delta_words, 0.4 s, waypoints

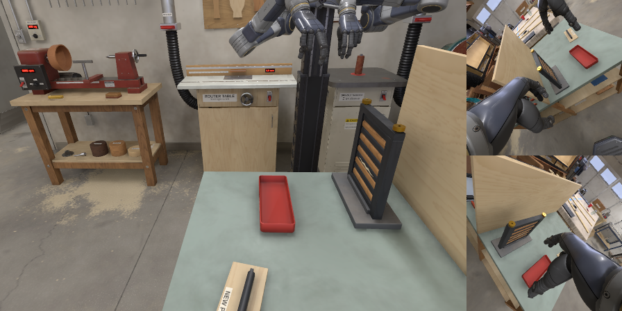R 246 147 933, 0 100 0, 38 0 -93, 96, tips 15 -12 123, 23 106 124, 6 106 125, -10 40 67, -21 39 60. L 413 166 1122, 0 100 0, 4 0 100, 42, tips 15 -18 124, 23 -75 125, 6 -75 125, -10 -40 66, -21 -39 59. Base. Camera 578, -1 47 88, 100 3 0

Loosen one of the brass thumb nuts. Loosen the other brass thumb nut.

R left 1t500500500i499500500m499500500r500500500l500500501 L left 41 down 2 away 6 tipaway 0 open 1t500501500i500500500m500500500r500500499l500500500 B500500500
